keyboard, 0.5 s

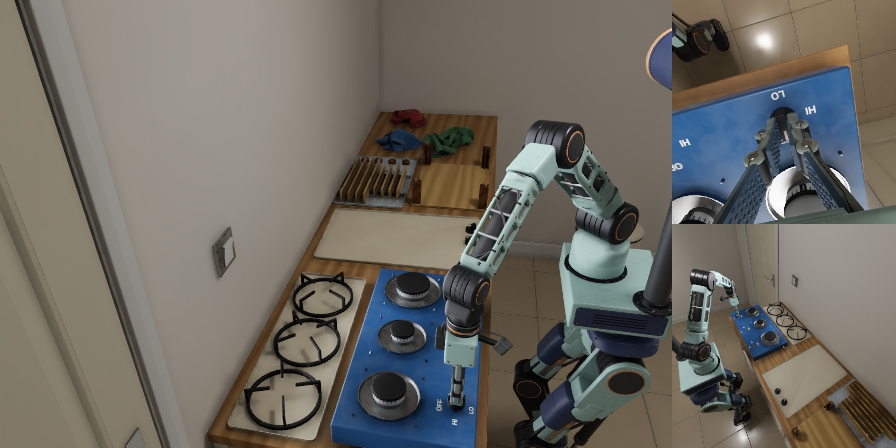R 209 920 818, 0 100 -1, -25 -1 -97, 11. Base. Camera 1886, -3 51 86, 100 5 0

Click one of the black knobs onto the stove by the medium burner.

> a1 f18 s1 x11
